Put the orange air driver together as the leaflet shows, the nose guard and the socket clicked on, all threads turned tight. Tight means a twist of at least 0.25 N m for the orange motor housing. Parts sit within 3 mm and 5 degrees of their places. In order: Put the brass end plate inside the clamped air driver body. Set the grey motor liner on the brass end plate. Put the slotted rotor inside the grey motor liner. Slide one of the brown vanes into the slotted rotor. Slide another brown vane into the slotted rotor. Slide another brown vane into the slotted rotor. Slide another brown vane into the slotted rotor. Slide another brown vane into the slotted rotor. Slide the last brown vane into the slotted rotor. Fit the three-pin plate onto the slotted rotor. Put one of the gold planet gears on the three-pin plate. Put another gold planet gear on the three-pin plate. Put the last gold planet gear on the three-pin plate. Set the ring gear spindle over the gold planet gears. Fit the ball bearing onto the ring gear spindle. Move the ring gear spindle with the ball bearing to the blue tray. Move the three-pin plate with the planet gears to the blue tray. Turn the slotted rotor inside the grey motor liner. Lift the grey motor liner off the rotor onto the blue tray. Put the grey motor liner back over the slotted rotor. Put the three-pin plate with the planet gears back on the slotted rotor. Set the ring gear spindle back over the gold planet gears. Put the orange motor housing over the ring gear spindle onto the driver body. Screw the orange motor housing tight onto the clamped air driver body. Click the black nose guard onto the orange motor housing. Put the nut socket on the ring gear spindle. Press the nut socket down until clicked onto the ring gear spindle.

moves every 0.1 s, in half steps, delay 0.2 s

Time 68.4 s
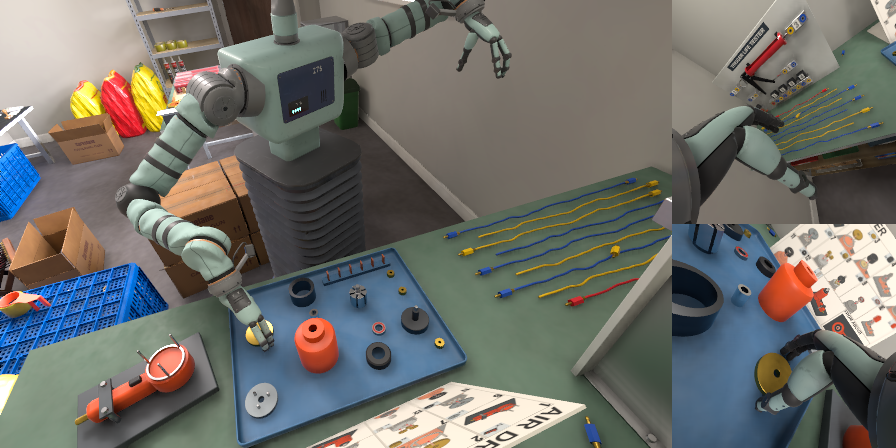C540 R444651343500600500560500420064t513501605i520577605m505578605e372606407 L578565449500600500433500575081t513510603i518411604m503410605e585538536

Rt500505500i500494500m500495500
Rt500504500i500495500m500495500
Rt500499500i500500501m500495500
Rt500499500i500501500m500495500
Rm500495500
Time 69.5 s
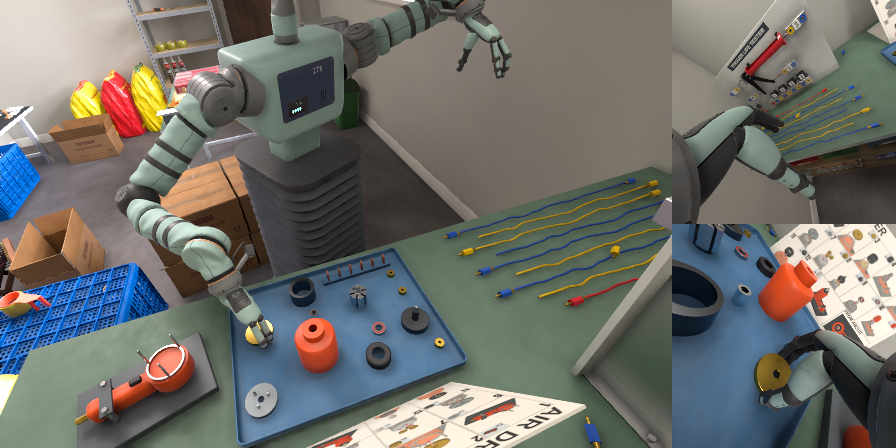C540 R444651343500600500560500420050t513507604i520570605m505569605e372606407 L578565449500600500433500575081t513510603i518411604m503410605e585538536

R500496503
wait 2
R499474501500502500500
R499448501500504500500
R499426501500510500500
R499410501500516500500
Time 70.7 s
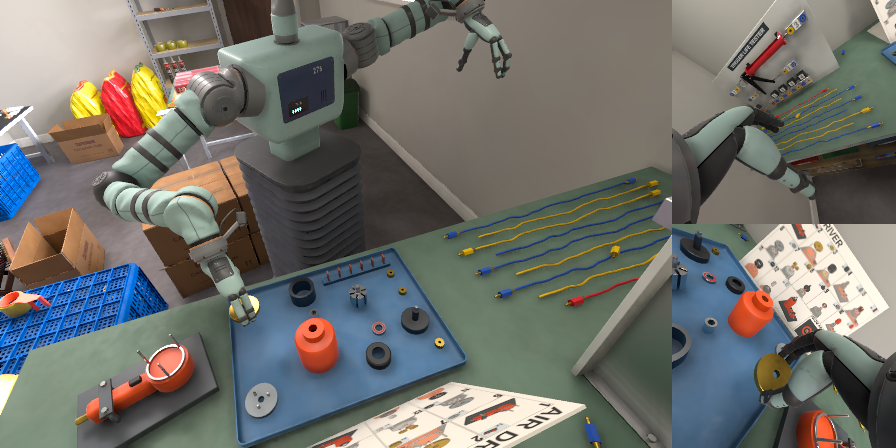C540 R442626342500600500547500412049t513507604i520570605m505569605e368593401 L578565449500600500433500575081t513510603i518411604m503410605e585538536

R420478459500534500500
R419492458500534500500
R419500458500534503500
R423508459500534503500
R432514464499530501500e503512503
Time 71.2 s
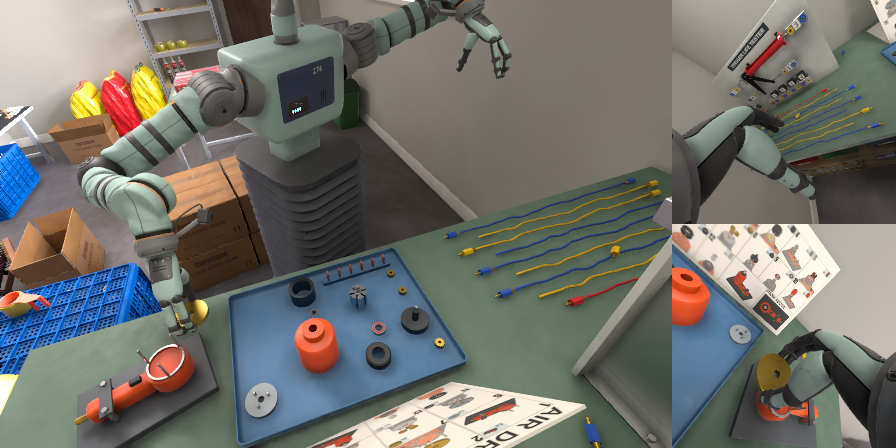C540 R422617331501600500518500402049t513507604i520570605m505569605e363586403 L578565449500600500433500575081t513510603i518411604m503410605e585538536

R454522477499520501500e506520503
R478528490499510501500
R493518498
hold
R501496504
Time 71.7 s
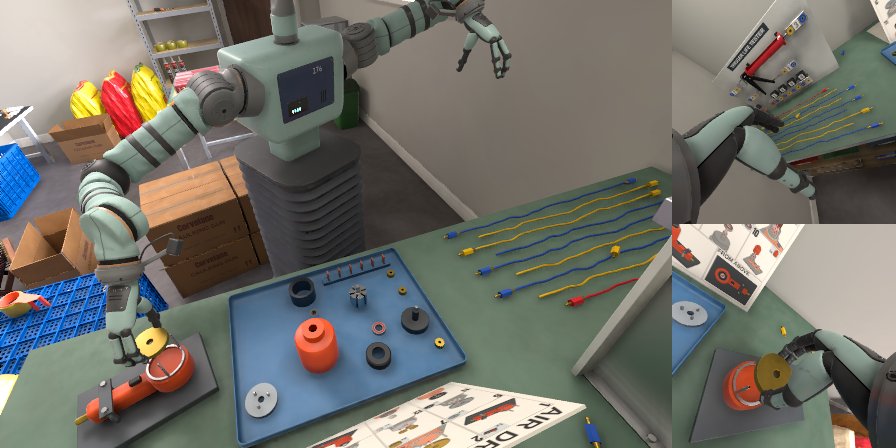C540 R407622322500600500496500400049t513507604i520570605m505569605e363588405 L578565448500600500433500575081t513510603i518411604m503410605e585538536

hold
hold
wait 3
R500496503499500499500
R503498503497500494500
R503498503497500494500
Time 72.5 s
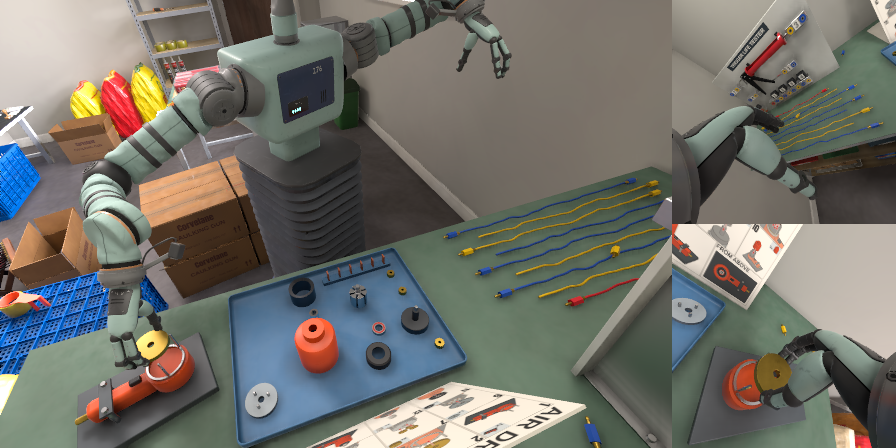C540 R407623322500600500496500400049t513507604i520570605m505569605e363589405 L578565448500600500433500575081t513510603i518411604m503410605e585538536

hold
R500498503
R500500503
R501500501
R500500503
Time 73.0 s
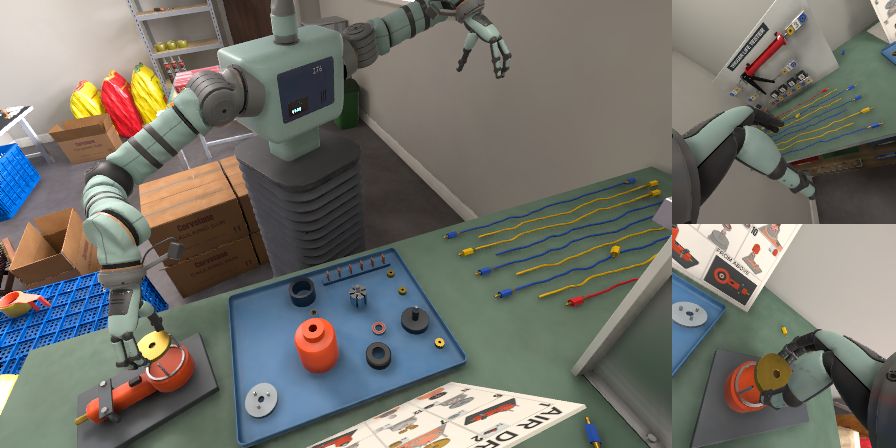C540 R407624322503600499496499400049t513507604i520570605m505569605e363591406 L578565449500600500433500575081t513510603i518411604m503410605e585538536

R500502503
R500504503
R500506503
R500506503499500499500
R500506503499500496500
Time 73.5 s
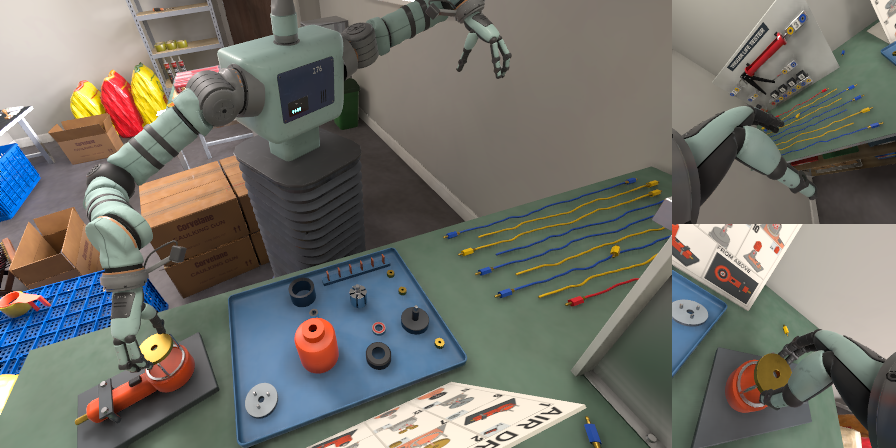C540 R408626322503600499496499400049t513507604i520570605m505569605e364591406 L578565449500600500433500575081t513510603i518411604m503410605e585538536

R500506503500500494500
R498506504500500494500
R498506504499500496500
R500506503499500496500
R500506503500500494500
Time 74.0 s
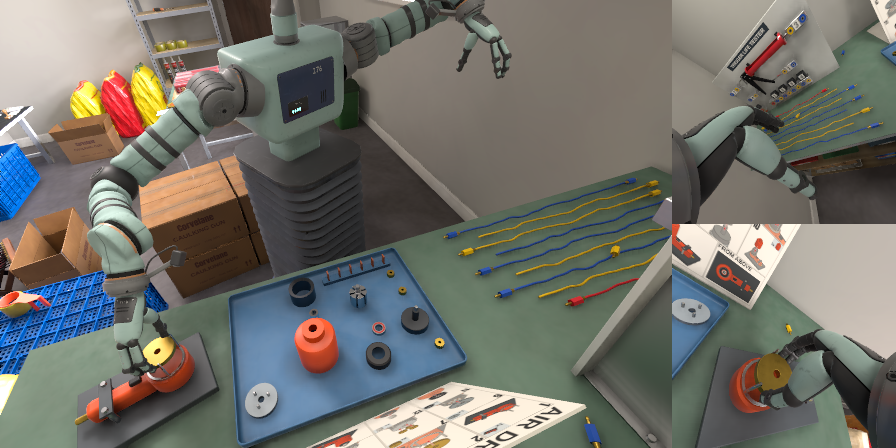C540 R407629322506600499496499400049t512507604i520570605m505569605e364594408 L578565448500600500433500575081t513510603i518411604m503410605e585538536

R500506503499500493500
R500506503
R500506503499500496500t502512499i501495499
R500506503
R500506503
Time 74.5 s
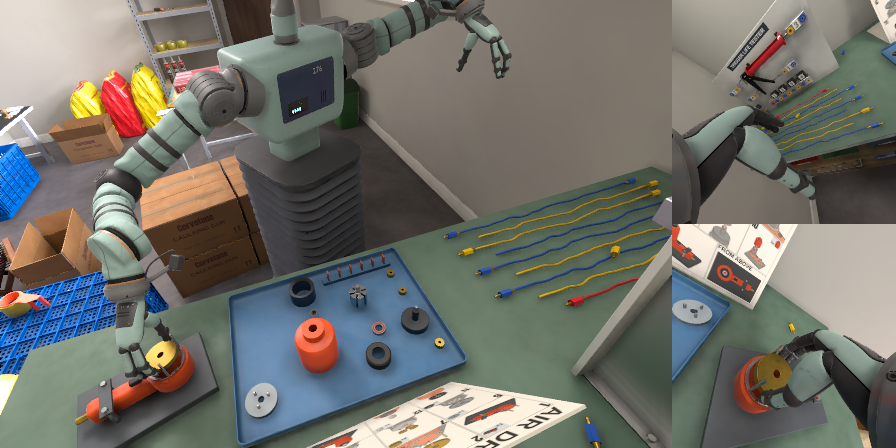C540 R407632322511599498496499400049t512507604i520570606m505569605e364596409 L578565448500600500433500575081t513510603i518411604m503410605e585538536

R500504503
R500500503
R497498503
R496498504
R497498503
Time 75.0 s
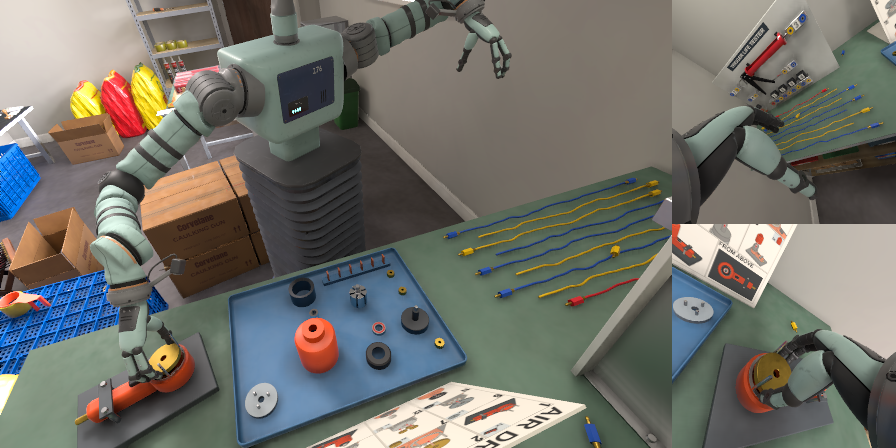C540 R407635322513599498496499400049t513508604i521570605m505569605e364598410 L578565448500600500433500575081t513510603i518411604m503410605e585538536

R499498501
hold
hold
R500498503t500508500i499496500m499495499
Rt500502500i500499500m500499500
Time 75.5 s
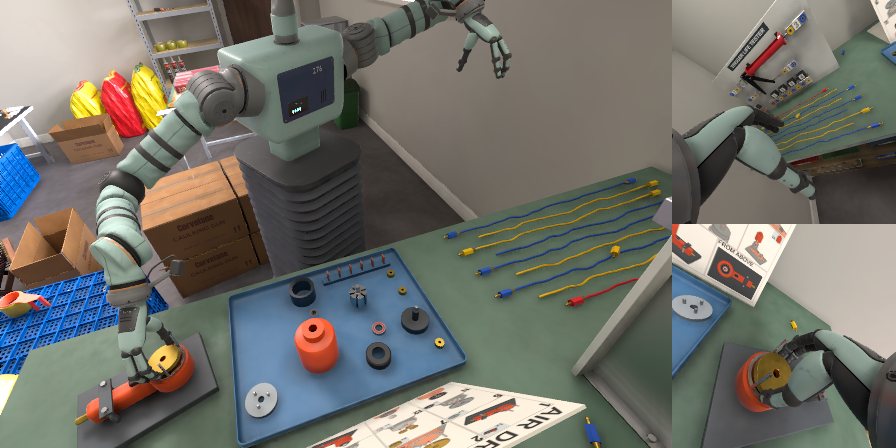C540 R407635322513599498496498400049t513507604i521570605m506569605e364598410 L578565449500600500433500575081t513510603i518411604m503410605e585538536

R500496503t500499500i500501500m500501500
Rt500499500i500502500m500502500
Rt500498500i500502500m500502500
Rt500497500i500503500m500503500
Rt500494500i500506500m500507500
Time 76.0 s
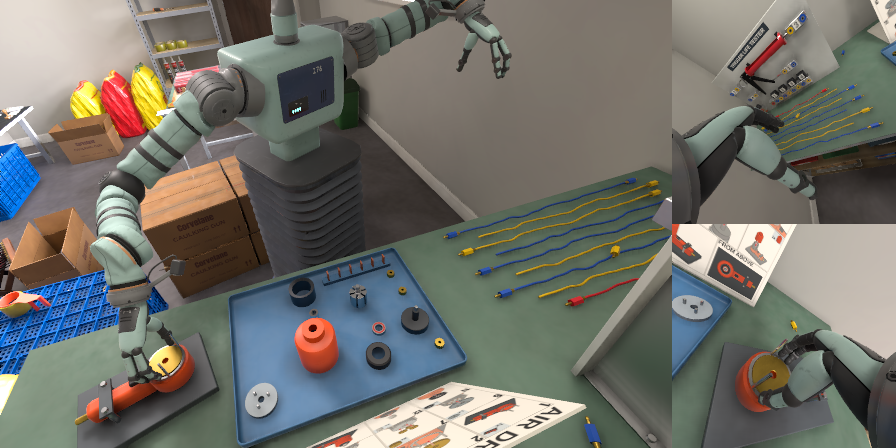C540 R407635322513599498496498400052t513506604i521571605m505570605e364598410 L578565449500600500433500575081t513510603i518411604m503410605e585538536

Rt500492500i500509500m500511500
Rm500509500
Rt499496500
hold
Ri499501500
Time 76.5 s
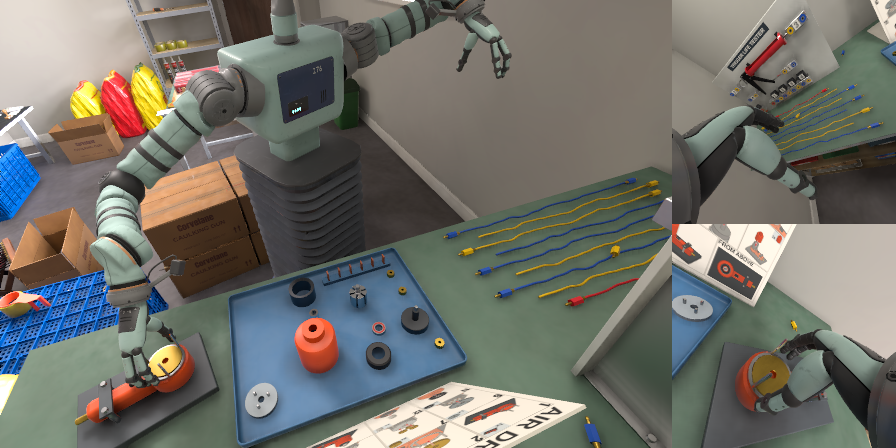C540 R407635322513599498496499400071t513498604i521581605m506581605e364598410 L578565449500600500433500575081t513510603i518411604m503410605e585538536

R500490503
R500470503
R503450506500498500500
R518444516500490500500
R534448529501482501500
R553466541501474504500
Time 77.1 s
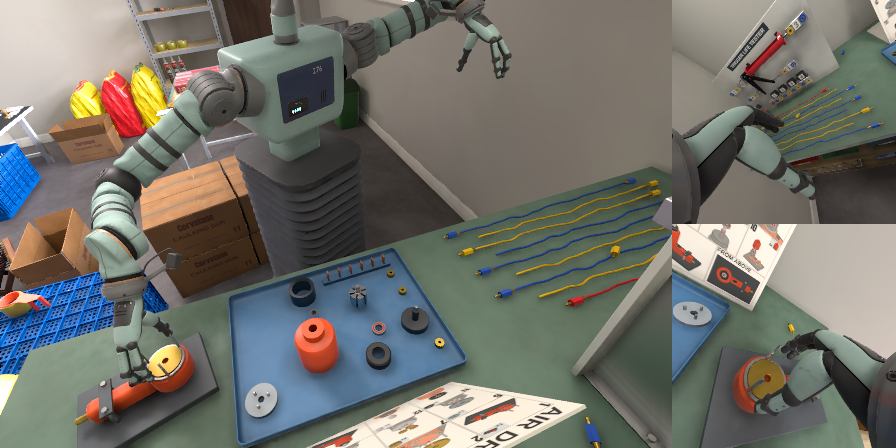C540 R407630322513599498496498400073t513497604i520582605m506582605e363595410 L578565449500600500433500575081t513510603i518411604m503410605e585538536

R568484552500466506500
R574492555500464503500
R575494556500462503500e506504495
R574496557500462503500
R574498557500464503500
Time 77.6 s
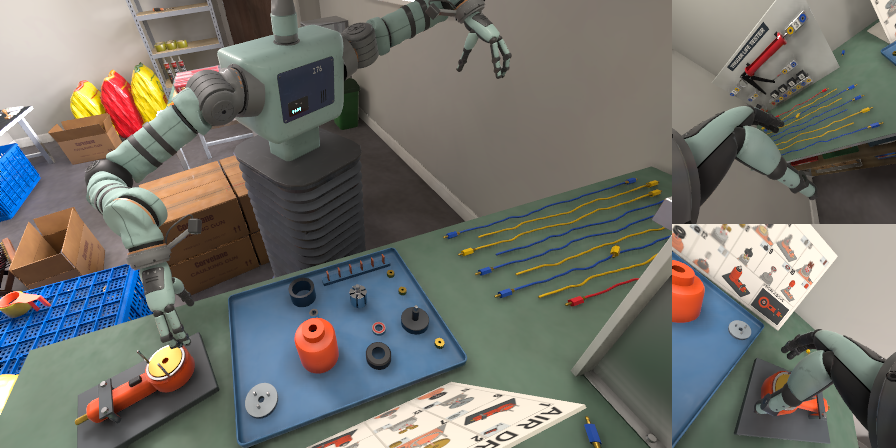C540 R422623334509600501522499402073t513497604i520582605m506582605e362590409 L578565449500600500433500575081t513510603i518411604m503410605e585538536

R574498557498464504500
R575498556498462504500
R575498556500462503500e521504473
R572502556500462503500e525508472
R572512556497462503500e531516472
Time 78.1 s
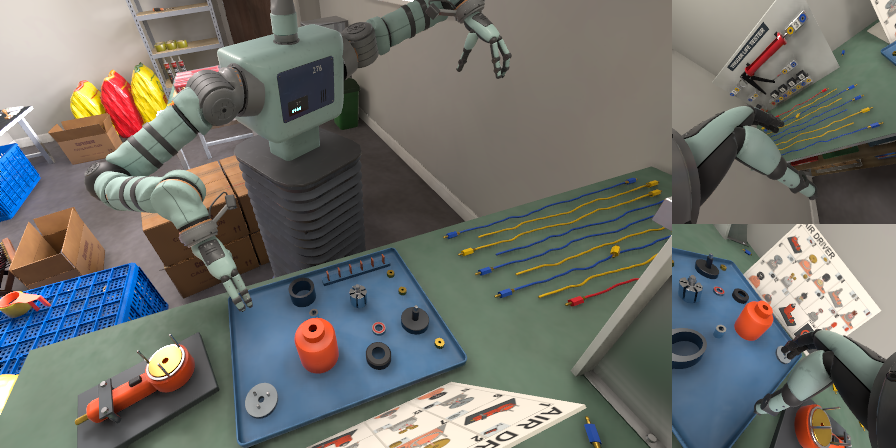C540 R442623349504600502554499416073t513497604i520582605m506582605e364590404 L578565449500600500433500575081t513510603i518411604m503410605e585538536

R570528553497464503500e535528476
R556552544499468501500e533544492
R538566530500474500500e526552508
R519562515500484500500
R505548506
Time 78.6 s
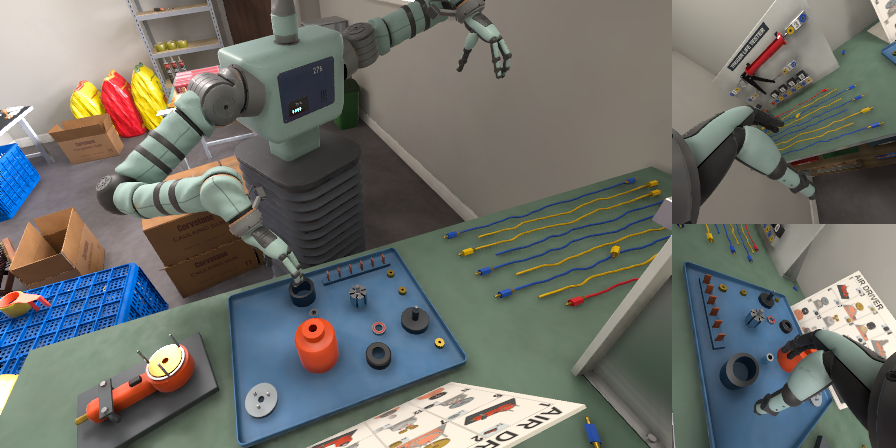C540 R461630363500600500579500439073t513497604i520582605m506582605e372596399 L578565449500600500433500575081t513510603i518411604m503410605e585538536

R500526503
hold
hold
hold
hold
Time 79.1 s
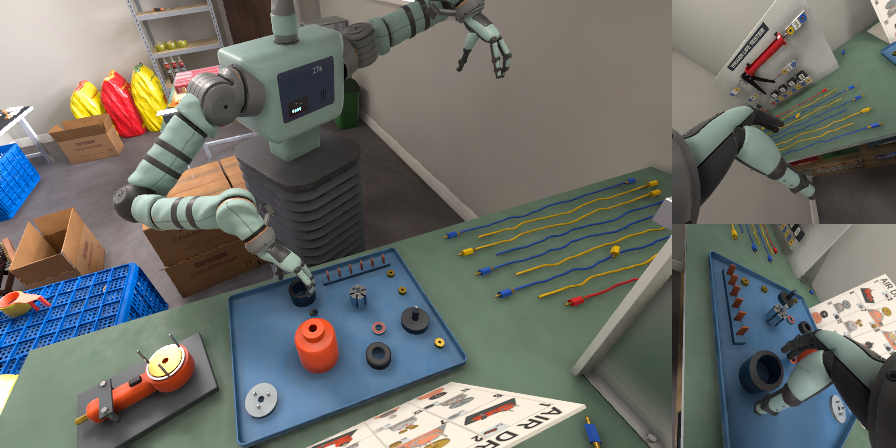C540 R463641365500600500583501445073t513497604i520582605m506582605e375603402 L578565449500600500433500575081t513510603i518411604m503410605e585538536

hold
hold
R497496500
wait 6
R510504505
R515512508
R511520506
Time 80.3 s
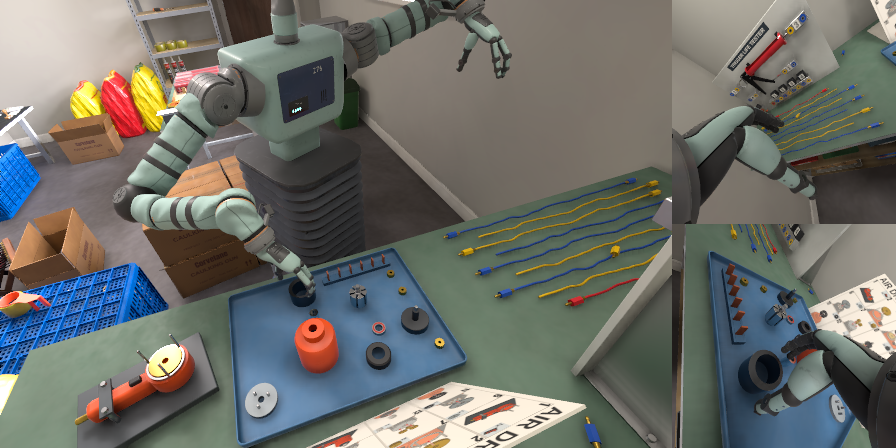C540 R463641364500600500583501444073t513497604i520582605m506582605e375603402 L578565449500600500433500575081t513510603i518411604m503410605e585538536

R506522503
R503518503
R500510503
R499504501
hold
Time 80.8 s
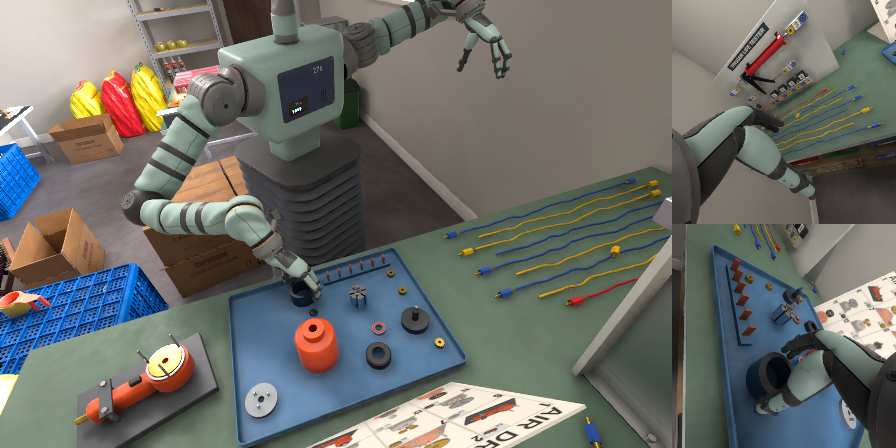C540 R466646365500600501583501445073t513497604i520582605m506582605e377607403 L578565449500600500433500575081t513510603i518411604m503410605e585538536

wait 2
Rt500505500i500494500m500495500
hold
Rt500505500i500494500m500495500
Rt500505500i500494500m500495500
Rt500505500i500494500m500495500
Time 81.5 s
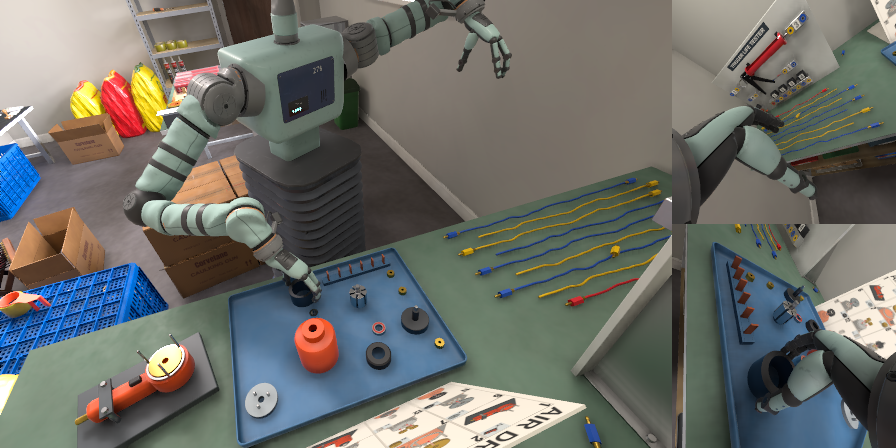C540 R466647365500600500583501444065t513500605i520578605m505578605e377607403 L578565449500600500433500575081t513510603i518411604m503410605e585538536

Rt500505500i500494500m500495500
Rt500505500i500494500m500495500
Rt500499500i500499500m500495500
Rt500503500i500498500m500499500
Rt501512500i500495500m500496500
Rt501520499i499491500m500494499
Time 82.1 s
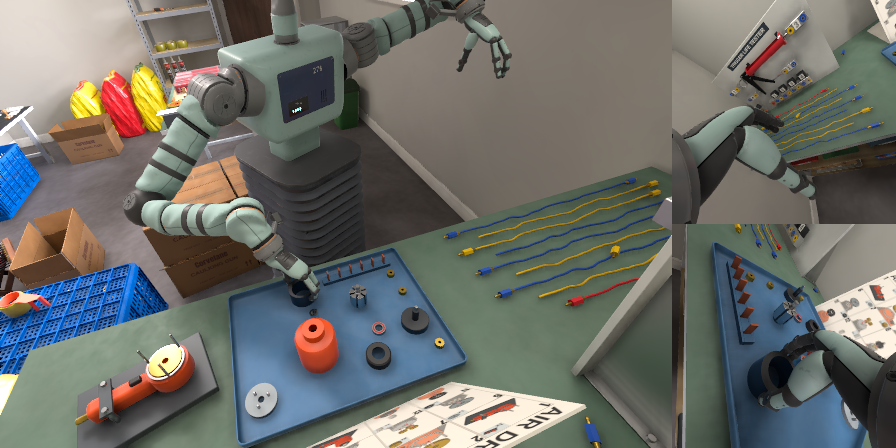C540 R466647365500600500583501444055t513504604i520571605m505571605e377607403 L578565449500600500433500575081t513510603i518411604m503410605e585538536

Rt501522498i499490500m500492499
Ri499489499m500490498
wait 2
R500472503
R500444503499498499500
R499418501
R494400500500496500500e492444464
R486394494500494500500
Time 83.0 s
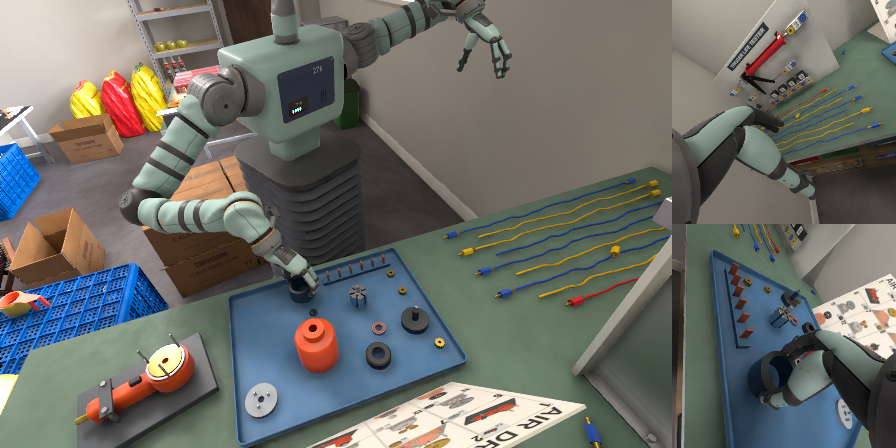C540 R466642365500600500583500445051t513507605i520570605m505571605e377604401 L578565449500600500433500575081t513510603i518411604m503410605e585538536

R474398483500494500500
R454416467500494500500e472438496
R434438454500494500500e468462515
R421462445500492500500e469484525
R414482441499492501500e476500527
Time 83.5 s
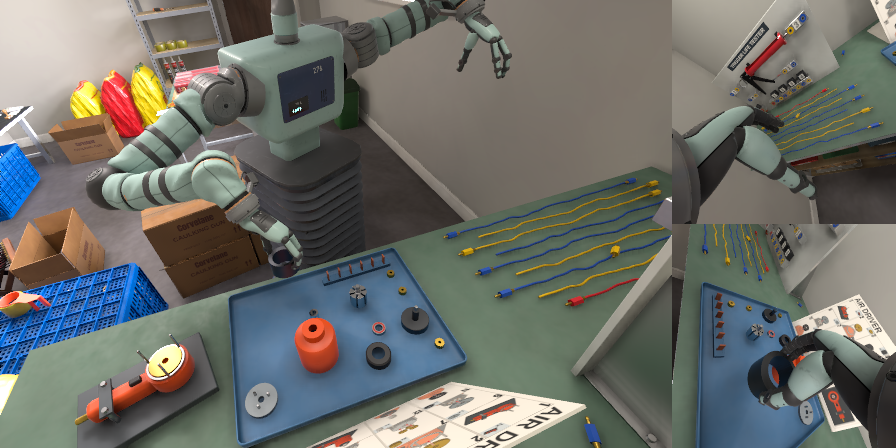C540 R460617361500600500586500449051t513507605i520570605m505571605e371587395 L578565449500600500433500575081t513510603i518411604m503410605e585538536

R413492436499492501500
R413496436499492501500
R411498438499492501500
R411498438499492501500
R411498438500492503500e508500490
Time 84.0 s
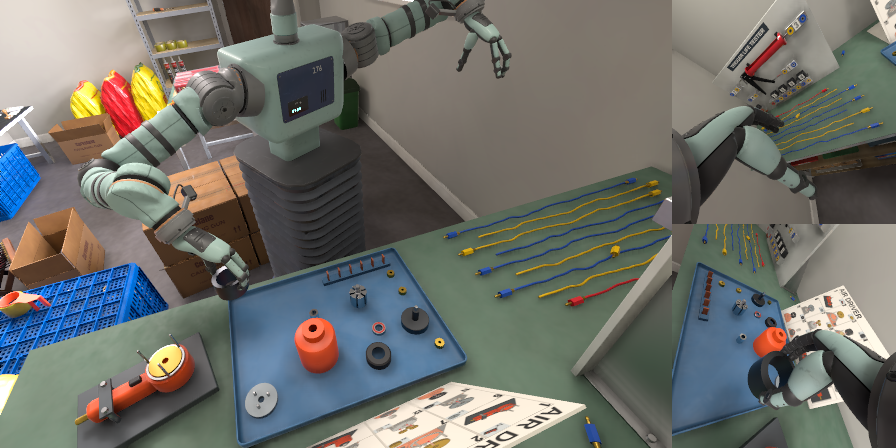C540 R437612344500600500590500456051t513507605i520570605m505571605e365586402 L578565449500600500433500575081t513510603i518411604m503410605e585538536

R412500439500494503500e514500482
R419506444499494501500
R429516451499494501500
R453526469499496501500
R478530488
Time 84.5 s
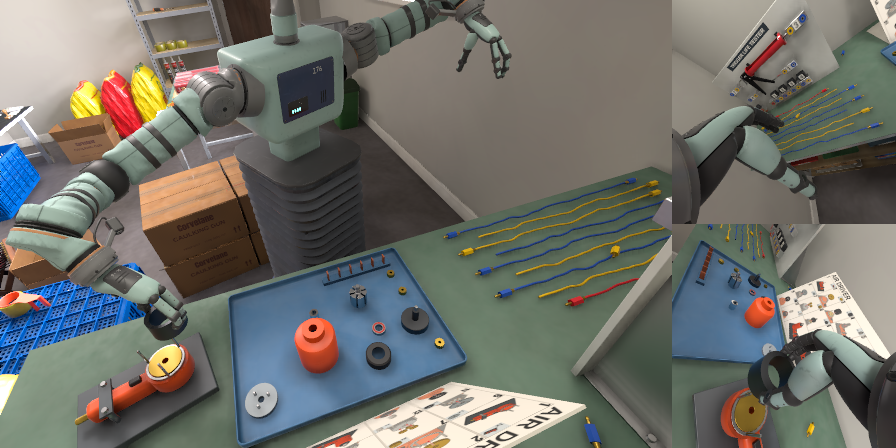C540 R414613327501600500593499463051t513507605i520570605m505571605e367586399 L578565448500600500433500575081t513510603i518411604m503410605e585538536

R493518498500500503500
R497504503
hold
hold
hold
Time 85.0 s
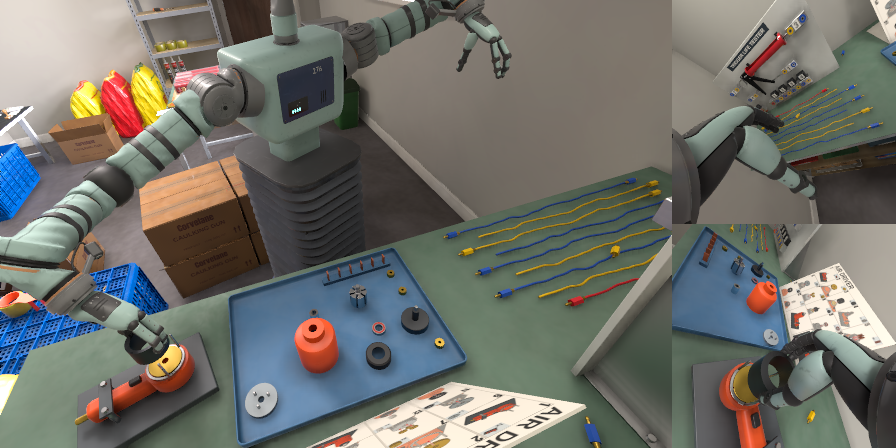C540 R407619322500600500594500465051t513507605i520570605m505571605e369588397 L578565448500600500433500575081t513510603i518411604m503410605e585538536

hold
R501492504
hold
hold
R501494504
Rt502520497
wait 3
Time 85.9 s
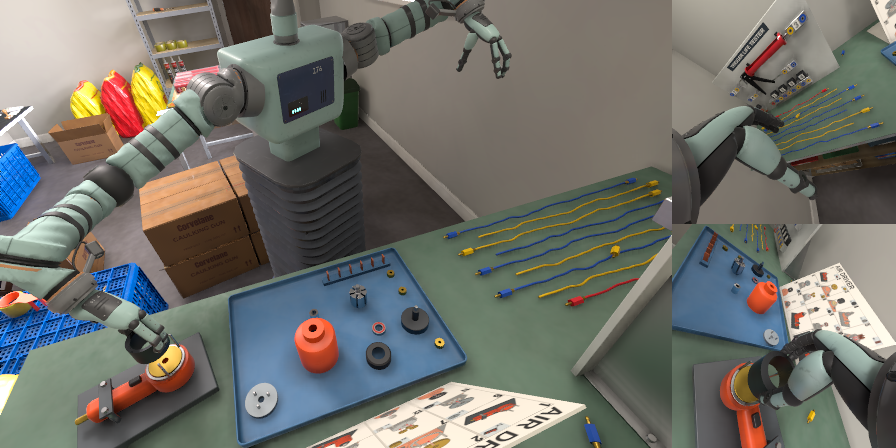C540 R407619322500600500594500465051t513507605i520570605m505571605e369588397 L578565448500600500433500575081t513510603i518411604m503410605e585538536

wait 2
R503494503501500499500
R503496503504500499500
R503498503
R501500504501502501500
R500500503
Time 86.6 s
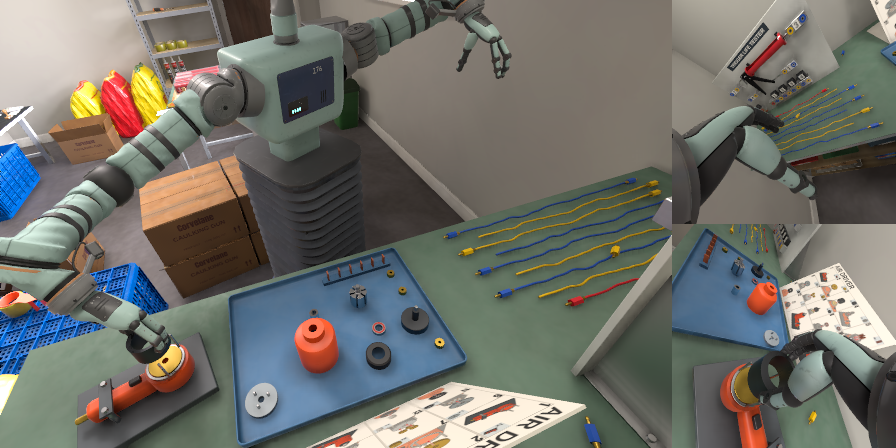C540 R408619322500600502594500465051t513507604i520570605m505571605e369588397 L578565448500600500433500575081t513510603i518411604m503410605e585538536

R500498503500500500500
R500498503
R500500503
R501500504
R501502504
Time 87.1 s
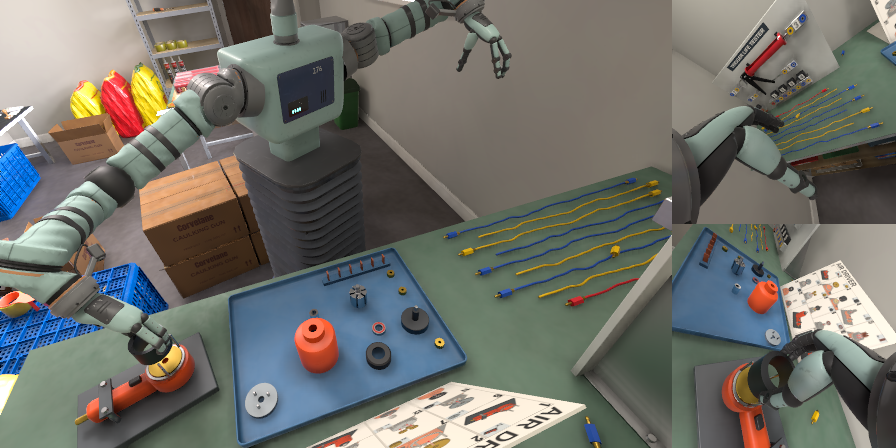C540 R408621322500600503593501464051t513507604i520570605m505571605e370588397 L578565448500600500433500575081t513510603i518411604m503410605e585538536

R500504503
R500506503
R500506503
R500504503
R501504504
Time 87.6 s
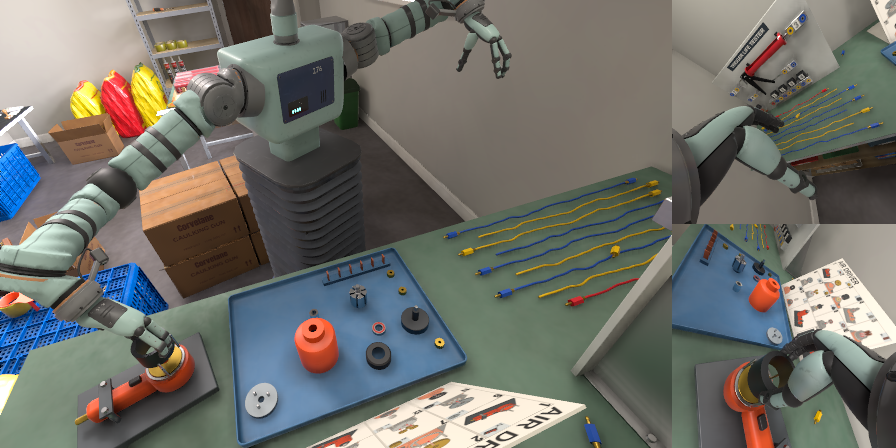C540 R408623322500600503593501464051t513507604i520570605m505571605e370590397 L578565448500600500433500575081t513510603i518411604m503410605e585538536

R501504504
R500504503
R500504503
R500506503
R500506503
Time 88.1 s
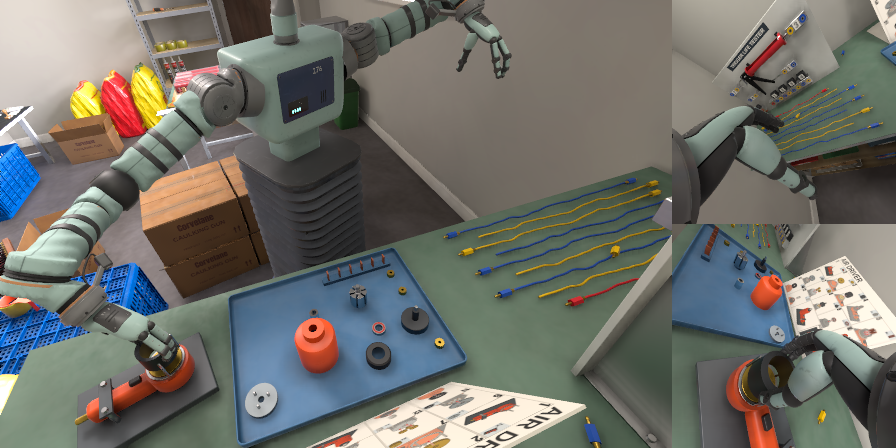C540 R408626322500600503593501464051t513507604i520570605m505571605e371591397 L578565448500600500433500575081t513510603i518411604m503410605e585538536

R501504504
R501504504
R500504503
R500502503
R500500503
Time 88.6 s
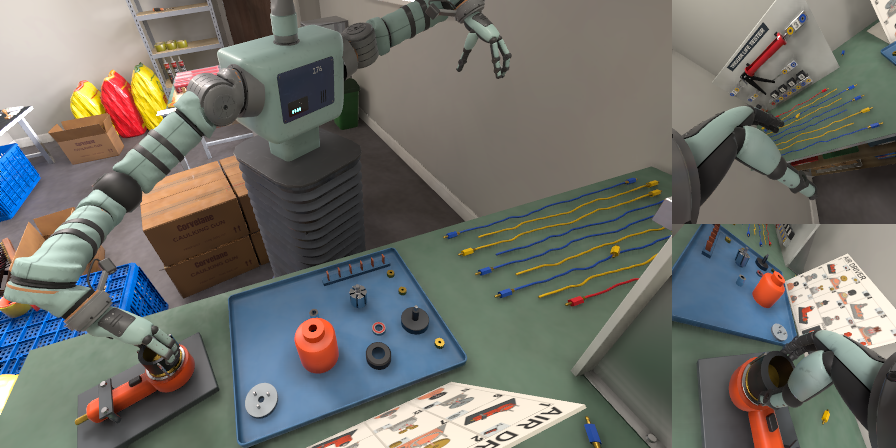C540 R408629322500600503593501464051t513507604i520570605m505571605e371593398 L578565448500600500433500575081t513510603i518411604m503410605e585538536

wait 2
R500498503t500510500i499495500m500496500
Rt500501500i500500501m500499500
R500496503t500499500i500501500m500501500
Rt500499500i500502500m500502500
Rt500498500m500502500
Rt500498500i500503500m500503500
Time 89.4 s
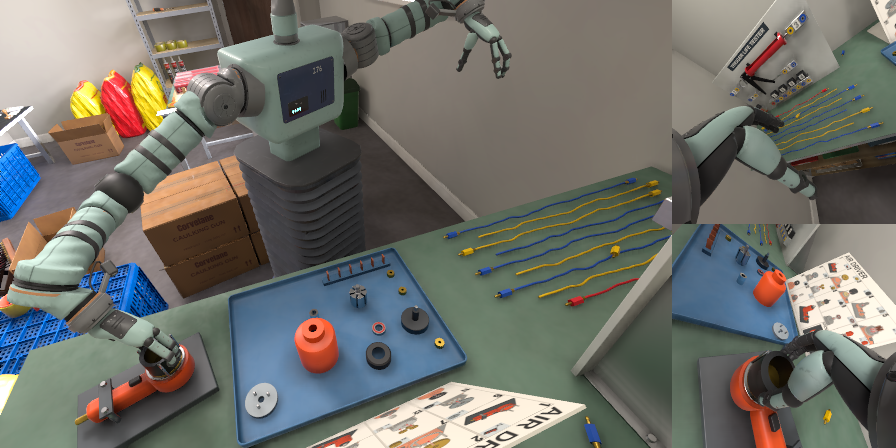C540 R408631322500600502593501464055t513504604i520572605m505572605e372593398 L578565449500600500433500575081t513510603i518411604m503410605e585538536

Rt500494500i500507500m500507500
Rt500495500i500507500
hold
Rt500499500
R500486503
R500472503
R500460503
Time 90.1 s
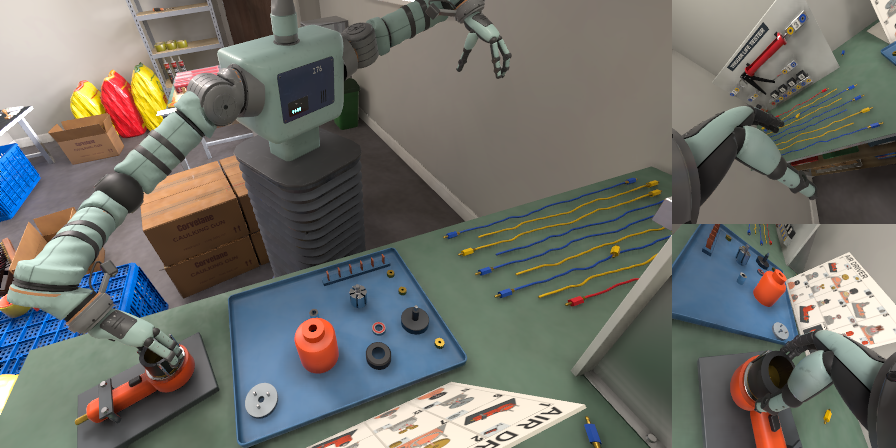C540 R408631322500600503593501464069t513498604i520580606m505579605e372593398 L578565449500600500433500575081t513510603i518411604m503410605e585538536

R501456504
R503466503
hold
R500494503
hold
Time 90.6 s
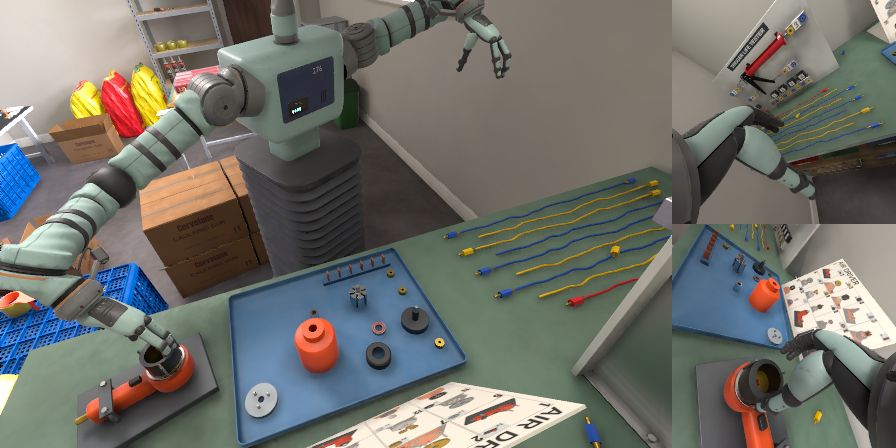C540 R408622322500600502593501464069t513498604i520580606m505579605e370589397 L578565449500600500433500575081t513510603i518411604m503410605e585538536

hold
R517482509t500506500i500495500m500494500
R537468517t500512500i500490500m500489500
R564472529500498500500t500512500i500489500m500488500
R586482535t500512500i500489500m500488500
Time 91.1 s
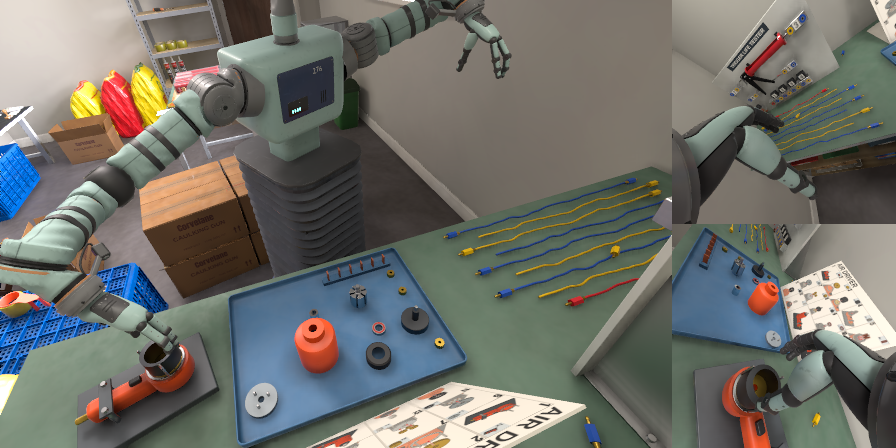C540 R411620323500600502593501464064t513501604i520577606m505577605e370588397 L578565448500600500433500575081t513510603i518411604m503410605e585538536

R596490540499498499500t500511500i500489500m500488500e512512495
R601494543499498499500t500511500i500488500m500490500e516514491
R601496543499498499500t500508500i500494500m500495500e521510484
R603496542t500503500i500495500m500497500e525506477
R603496542500498497500i500498500m500499500e532506473
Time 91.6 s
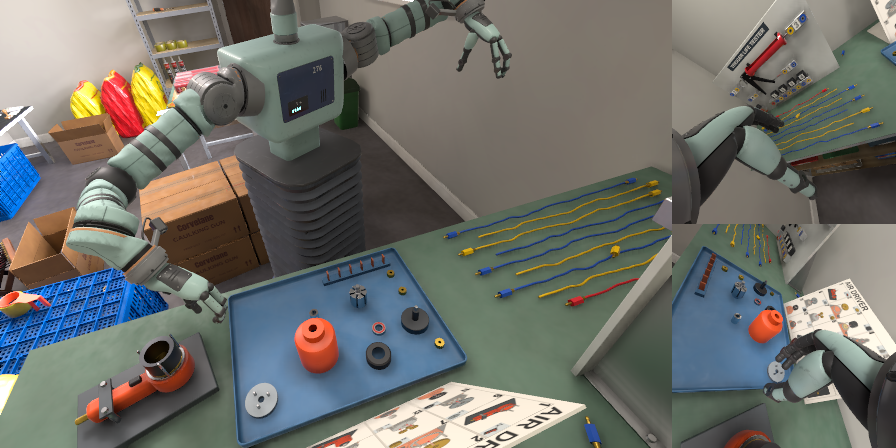C540 R435617333499600502594501466029t513518605i520560606m505559605e371588396 L578565449500600500433500575081t513510603i518411604m503410605e585538536

R603496542t500504499i499496499m500497499e538508471
R603496542499498499500t500502500i500499500m500499500e546510467
R603496542e554514464
R603496542499498499500e561516466
R601498543e568520468
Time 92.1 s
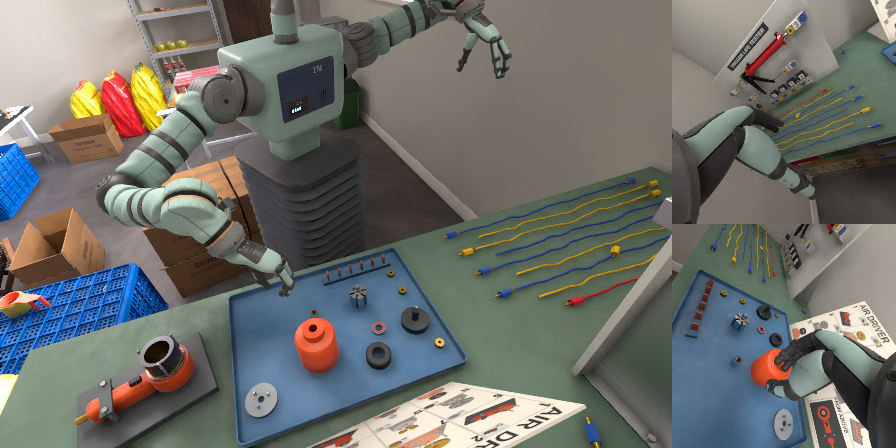C540 R463617344499600501594501467021t513522604i520556605m505556605e380590389 L578565449500600500433500575081t513510603i518411604m503410605e585538536

R601508543499498499500e575526473
R596522540e577534481
R576542531499498499500e564544496
R553562522
R528562513
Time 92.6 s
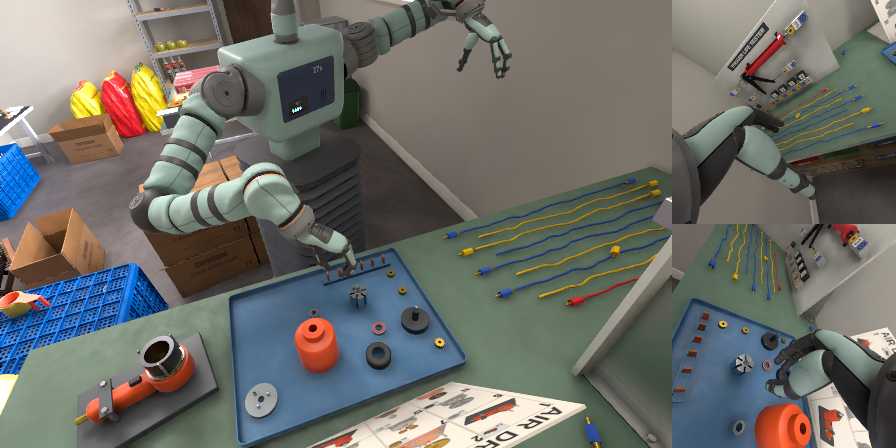C540 R490621355499600500595501468022t513522605i520556606m505557605e398596381 L578565449500600500433500575081t513510603i518411604m503410605e585538536

R507550505
R498528504
hold
R499498501
hold
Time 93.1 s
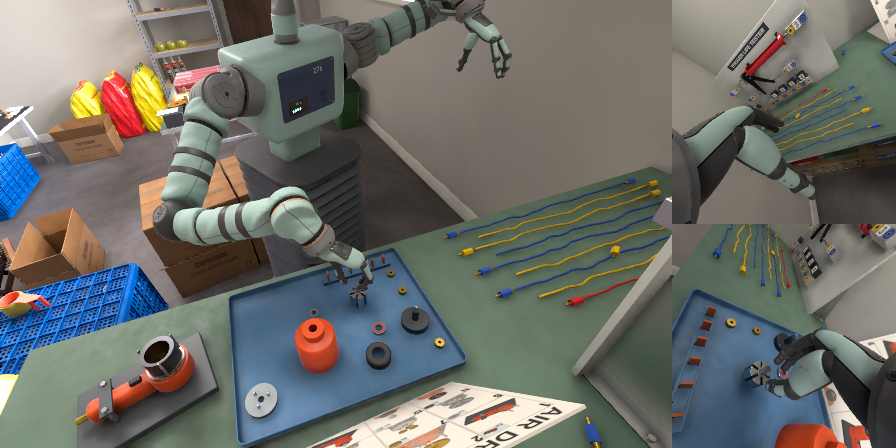C540 R495634357500600500595500469022t513522605i520556606m505557605e404605384 L578565449500600500433500575081t513510603i518411604m503410605e585538536

hold
hold
hold
R497498500
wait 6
R507502505499512499500
R512508508499524499500
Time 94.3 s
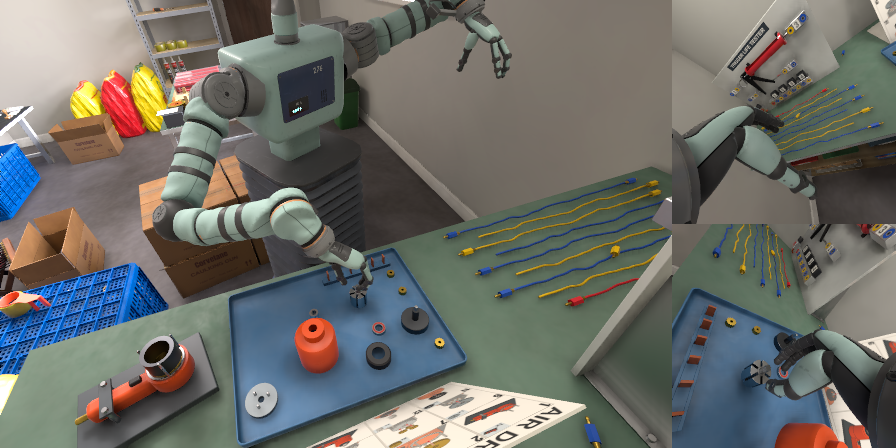C540 R495634357500600500595500469022t513522605i520556606m505557605e404605384 L578565449500600500433500575081t513510603i518411604m503410605e585538536

R511516509500524500500
R507522507500516500500
R503520503500508500500
R500514503
hold
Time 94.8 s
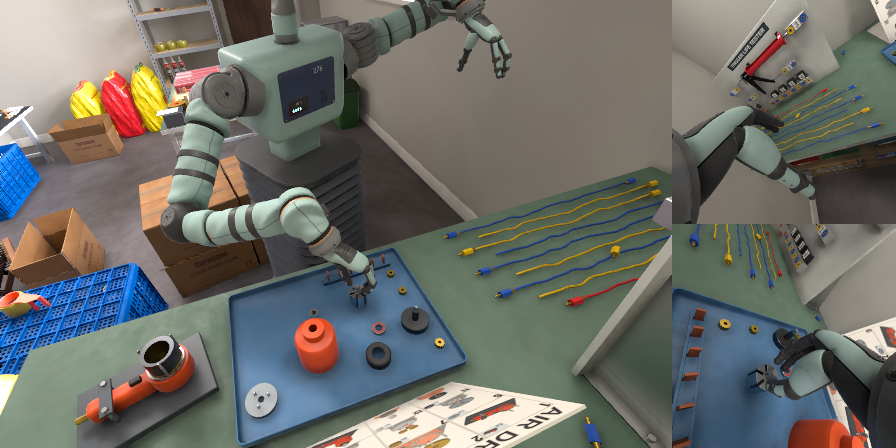C540 R497638358500600500589500454022t513522605i520556606m505557605e406608386 L578565449500600500433500575081t513510603i518411604m503410605e585538536

hold
hold
Rt500505500i500494500m500495500
hold
Ri500493500m500495500
Rt500505500i500493500m500495500
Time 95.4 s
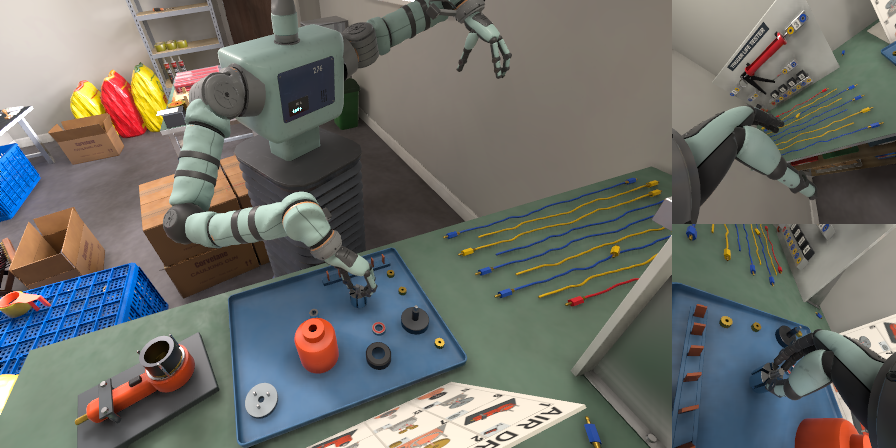C540 R497641358500600500588500453020t513523605i520555606m505556605e406610387 L578565449500600500433500575081t513510603i518411604m503410605e585538536

R499498501t500505500i500493500m500495500
Ri500493499m500495500
Rt499501500m500495500
Ri499498500m500495500
Rt500503499i499498499m500499499
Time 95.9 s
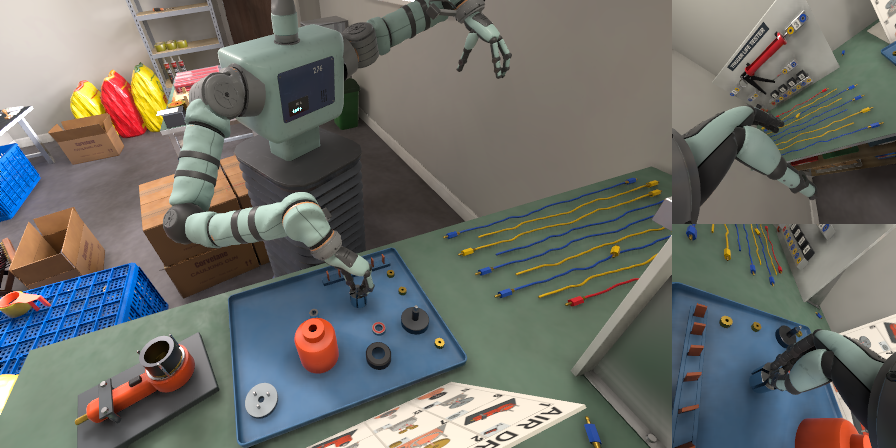C540 R497641358500600500588500453005t513529605i521545606m505548605e406610387 L578565449500600500433500575081t513510603i518411604m503410605e585538536

Rt501508497i498496498m500498498
Ri499496498
Ri499497499
Rt501506498
hold
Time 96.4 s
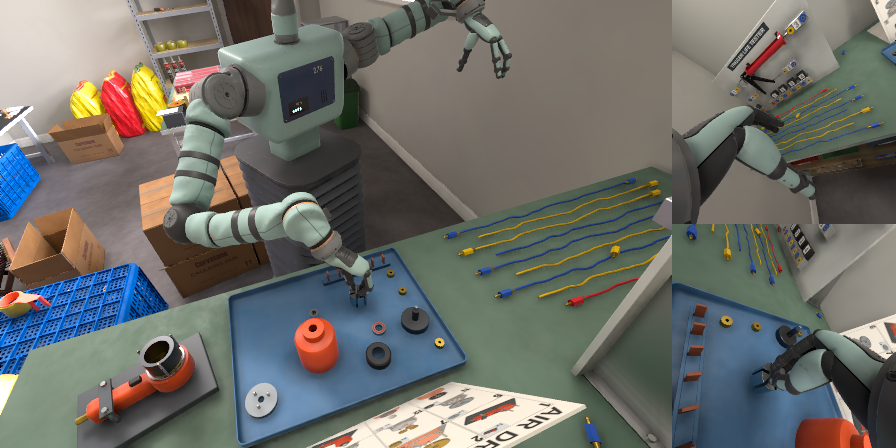C540 R497641358500600500588500453002t513530604i520544605m506546605e406610387 L578565449500600500433500575081t513510603i518411604m503410605e585538536

hold
R499472501
R499444501500502500500
R499422501500506500500t501507498i499496498
R494406500500508500500t501508498i499495498m499497498e507462472
R479400495500510500500m499496498
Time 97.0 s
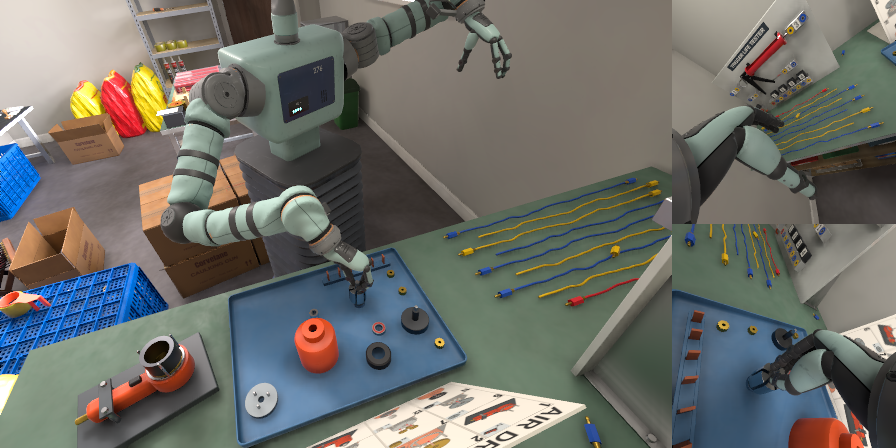C540 R497635358500600500588500453003t513530604i520544606m506546605e406607385 L578565449500600500433500575081t513510603i518411604m503410605e585538536

R461404487499514499500
R436424477499518499500
R415448469500520500500m500497499
R405470464501522499500e427472520
R401488463499524499500e426486532
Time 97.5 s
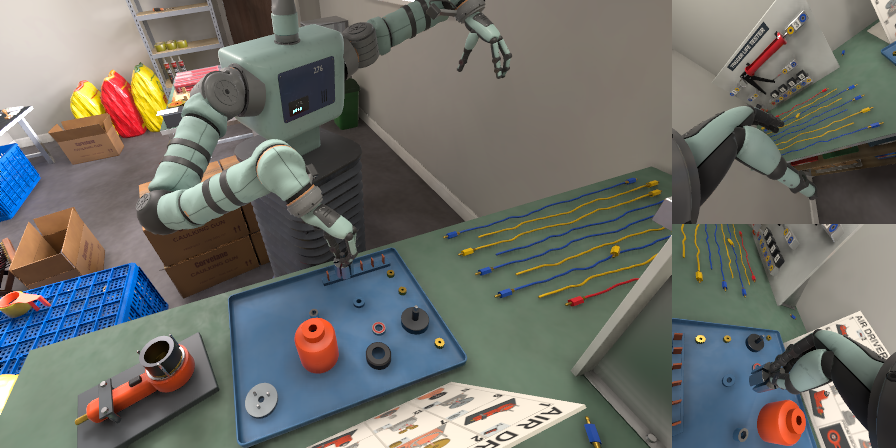C540 R489612355501600499582499443001t513531604i521544606m505546605e401594379 L579565449500600500433500575081t513510603i518411604m503410605e585538536

R398496462497524500500e427486536
R400498464500524500500e434488538
R401498463500524500500e443492541
R400498461499524501500e448494541
R398498462499524501500e458504540
